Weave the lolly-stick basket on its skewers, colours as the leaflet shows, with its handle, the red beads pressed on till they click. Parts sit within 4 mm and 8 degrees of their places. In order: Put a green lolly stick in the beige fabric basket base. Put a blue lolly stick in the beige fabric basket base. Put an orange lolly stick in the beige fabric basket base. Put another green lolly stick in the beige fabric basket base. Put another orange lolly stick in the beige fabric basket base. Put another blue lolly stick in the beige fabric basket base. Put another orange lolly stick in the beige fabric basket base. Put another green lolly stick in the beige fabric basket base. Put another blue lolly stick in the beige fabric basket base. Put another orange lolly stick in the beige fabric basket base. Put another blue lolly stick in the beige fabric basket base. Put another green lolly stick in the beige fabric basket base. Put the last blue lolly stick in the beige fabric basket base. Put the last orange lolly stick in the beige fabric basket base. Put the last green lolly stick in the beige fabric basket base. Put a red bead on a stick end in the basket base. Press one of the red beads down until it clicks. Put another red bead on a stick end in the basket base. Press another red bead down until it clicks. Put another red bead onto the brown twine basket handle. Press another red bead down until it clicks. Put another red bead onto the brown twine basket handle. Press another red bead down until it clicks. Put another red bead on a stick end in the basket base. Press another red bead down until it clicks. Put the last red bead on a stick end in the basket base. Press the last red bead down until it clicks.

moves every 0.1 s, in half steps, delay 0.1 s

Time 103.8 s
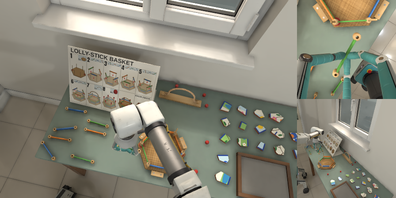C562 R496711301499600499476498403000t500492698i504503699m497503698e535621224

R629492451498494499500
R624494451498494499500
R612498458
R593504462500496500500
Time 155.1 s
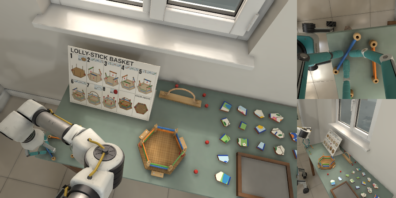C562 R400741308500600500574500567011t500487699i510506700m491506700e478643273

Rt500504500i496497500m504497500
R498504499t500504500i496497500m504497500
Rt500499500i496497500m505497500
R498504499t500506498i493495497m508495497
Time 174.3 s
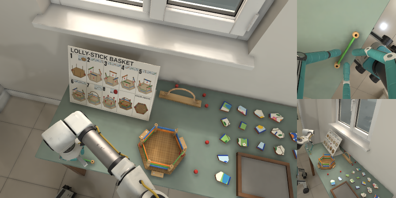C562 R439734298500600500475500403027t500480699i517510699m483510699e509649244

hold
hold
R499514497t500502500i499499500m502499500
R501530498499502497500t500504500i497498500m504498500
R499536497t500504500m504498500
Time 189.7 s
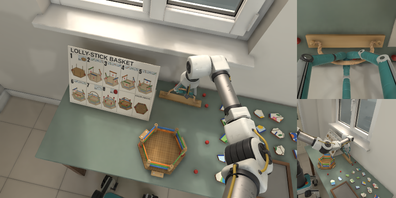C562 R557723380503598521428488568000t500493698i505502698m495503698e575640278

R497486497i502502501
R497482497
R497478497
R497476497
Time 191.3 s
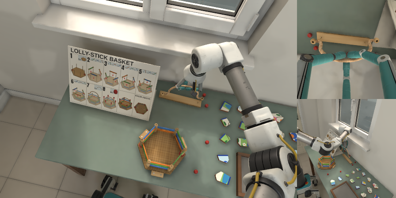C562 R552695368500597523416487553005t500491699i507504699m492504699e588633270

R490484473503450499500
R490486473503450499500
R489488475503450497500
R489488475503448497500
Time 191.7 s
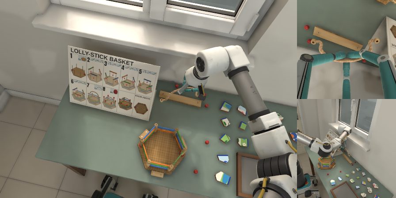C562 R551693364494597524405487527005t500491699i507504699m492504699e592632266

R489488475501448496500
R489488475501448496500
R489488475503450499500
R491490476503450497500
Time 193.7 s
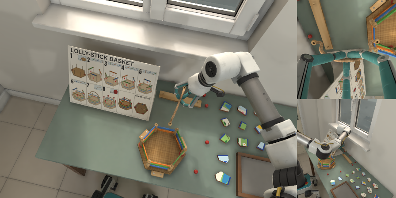C562 R545689350482597515425496434005t500491699i507504699m492504699e597628260

R488494475502450494500
R488494475502450494500
R488492475502450494500
R488492475502450494500
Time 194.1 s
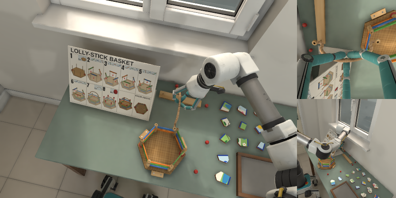C562 R543689346481597512446500416005t500491699i507504699m492504699e598627259

R488494475503450492500
R488494475503450492500
R488496475503448492500
R488494475501448492500
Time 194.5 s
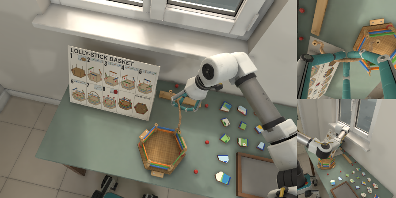C562 R542688342482598508472503404005t500491699i507504699m492504699e599625260

R488496475501450492500
R485496476501450492500
R485496476503450492500
R486494474503450492500
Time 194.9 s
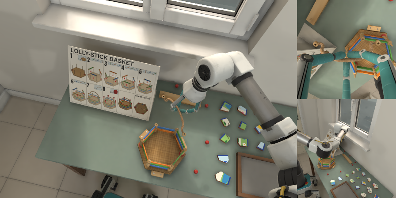C562 R540688338485599504500504400005t500491699i507504699m492504699e599624261

R486494474503450492500
R486496474501450490500
R486496474501450490500
R486496474501450490500
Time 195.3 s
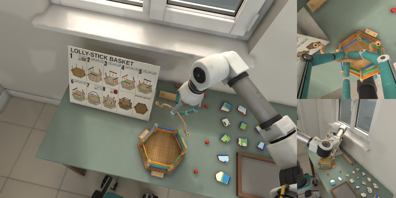C562 R539687334489599501528505404005t500491699i507504699m492504699e599623262

R486496474501450490500
R486496474501450490500
R486496472501450490500
R483498469501452490500
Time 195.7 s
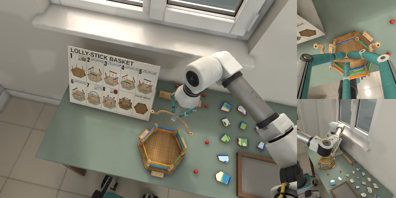C562 R537687330494600500554503416005t500491699i507504699m492504699e599621263

R478496454501454490500
R473498438501460492500
R467500423500472494500
R468504419
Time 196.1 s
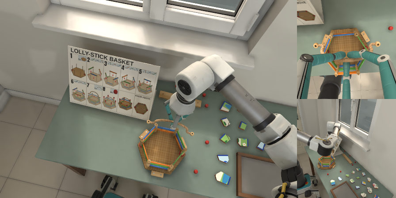C562 R534687321499600500572501430005t500491699i507504699m492504699e600621261

R473512436
R481516457
R489514477
hold
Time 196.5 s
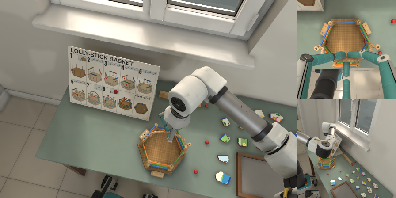C562 R531690313500600500573500432005t500491699i507504699m492504699e601622259

R497502497
hold
hold
hold
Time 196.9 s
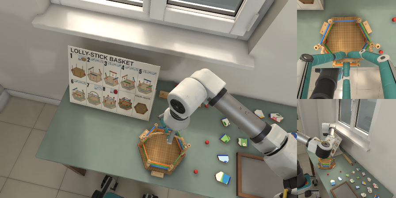C562 R531690313500600500573500432005t500491699i507504699m492504699e601622259

hold
R495500496
R493500496
R490504492
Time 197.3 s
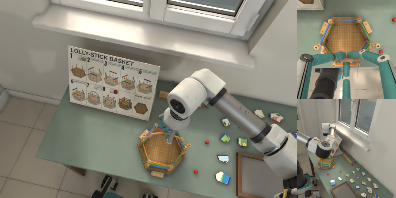C562 R530690312500600500573500432005t500491699i507504699m492504699e600623259

R491504490
R491504490
R492504493
hold
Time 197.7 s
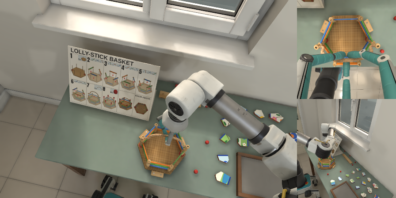C562 R529691311500600500573500432005t500491699i507504699m492504699e600623258

hold
hold
hold
hold
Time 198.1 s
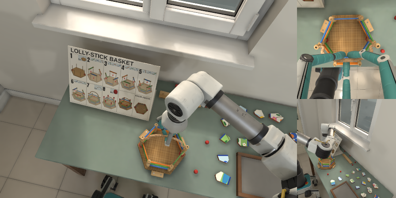C562 R529692311500600500573500432005t500491699i507504699m492504699e600624259

R496500499
R498504499
R498508499
R498510499
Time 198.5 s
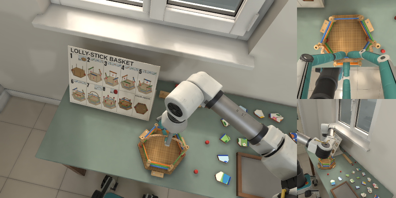C562 R529692311500600500573500432005t500491699i507504699m492504699e600624258

R498512499
R496512499
R496512499
R496512499
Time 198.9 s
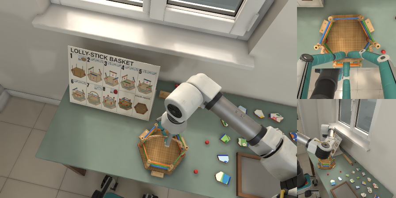C562 R529695311500600500573500432005t500491699i507504699m492504699e600625258

R498512499
R498512499
R498512499
R498512499
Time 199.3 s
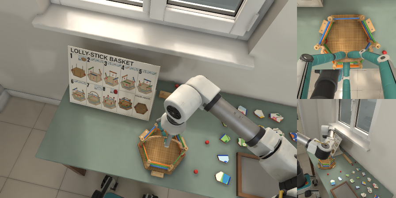C562 R529697311500600500573500432005t500491699i507504699m492504699e600626258

hold
R497504497
hold
hold
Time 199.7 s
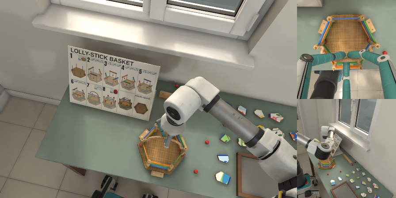C562 R529698311500600500573500432005t500491699i507504699m492504699e600626257

hold
Rt500498500i502501500m498501500
R498500499t500492500i507504500m493504500
Rt500487500i511507500m489506500
R498498499t500489500i510506500m490506500
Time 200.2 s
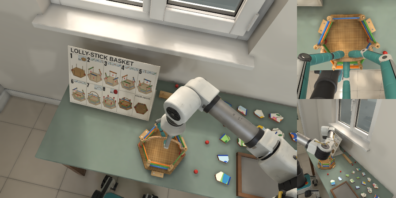C562 R529698311500600500573500432021t500483699i514508699m486508699e600626257

R496494499t500494500
R498490499
R503478499
R513466494
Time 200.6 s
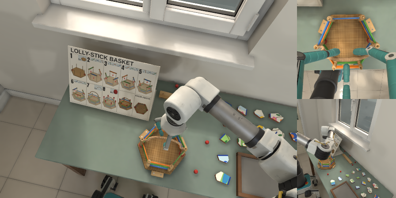C562 R529697311500600500573500432034t500477699i520512699m480512699e600626257

R539466486497502501500
R567476476496504501500
R595492469492506504500
R610508461490508503500
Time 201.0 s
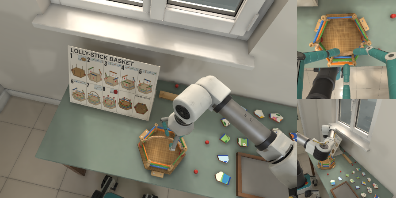C562 R538693308499600498572499431034t500477699i520512699m480512699e605622250

R614524456488508504500
R610540455489508502500
R600558454489508502500
R591576455489510502500
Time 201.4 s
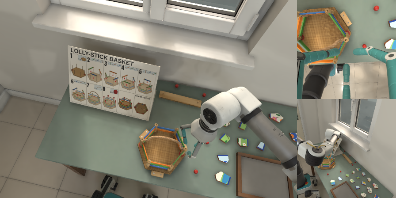C562 R557699301496600492569497428034t500477699i520512699m480512699e610619235

R574592456489510502500
R558604459489510502500
R538614462489508502500
R524618466489508502500
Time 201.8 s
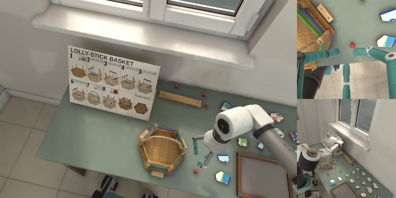C562 R567715294494599485565493424034t500477699i520512699m480512699e611622228

R512610470491506501500
R504596476494504500500
R498574482
R496552488
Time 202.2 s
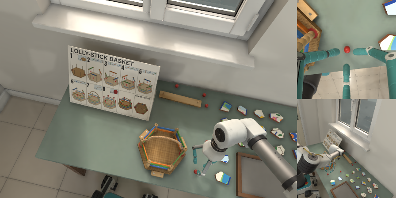C562 R569732289492598481563490423034t500477699i520512699m480512699e609628228

R497530490
hold
hold
hold
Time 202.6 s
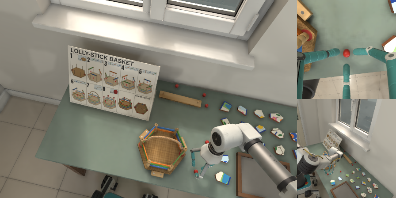C562 R569736288493598481563490423034t500477699i520512699m480512699e608629228

hold
R496514494t500503500i498499500m502499500
R493530489500502500500t500505500i496498500m504498500
R494534487t500505500m504498500
R495528490t500505500i497498500m504498500
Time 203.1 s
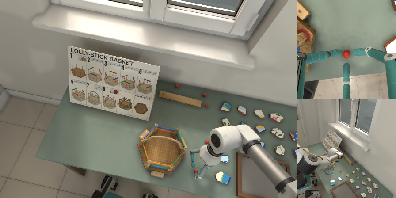C562 R568740287492598481563490423026t500482699i516510699m483510699e607631228

Rt500505500i497498500m504498500
R497508497t500505500i497498500m504498500
Rt500505500i497498500m504498500
Rt500505500i497498500m504498500
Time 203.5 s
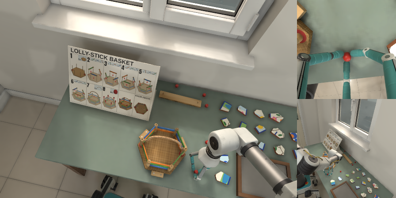C562 R568742287492598481563490423016t500488700i513508699m487508699e607632228

Rt500502499i498499499m502498499
Rt500506498i492495497m508495497
Rt500510496i487492495m514492494
Rt500512495i485491494m515491493
Rm515491494
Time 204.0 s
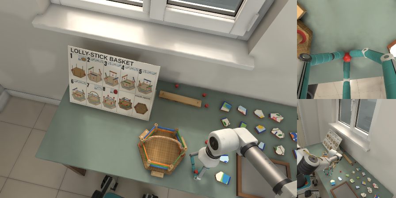C562 R568742287492598481563490423013t500490699i512507699m488507699e607632228

Rt500510496
Ri485493494
R498494499
R499480502e506486502
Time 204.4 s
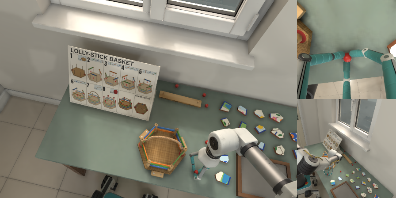C562 R568742287492598481563490423013t500490698i512507699m488507699e607632228

R498462506500498500500
R499436510
R493414515
R482394517
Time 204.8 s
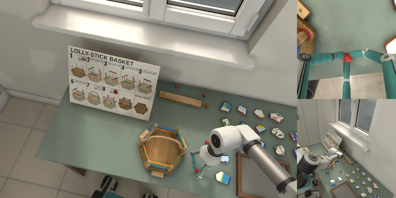C562 R568734288492598481563490423013t500490698i512507699m488507699e609628228

R465382516498500499500
R439386511
R414400505
R391426499
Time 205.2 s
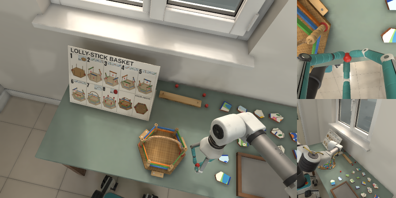C562 R560716290493598481563490423013t500490698i512507699m488507699e610624230

R378450492
R382474487
R399492487
R430506489
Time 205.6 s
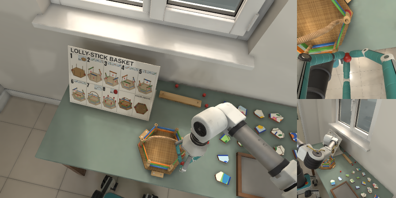C562 R542710289493598481563489423013t500490698i512507699m488507699e606627239

R456516491
R479514495
Rt500509497m516491493
R496502499
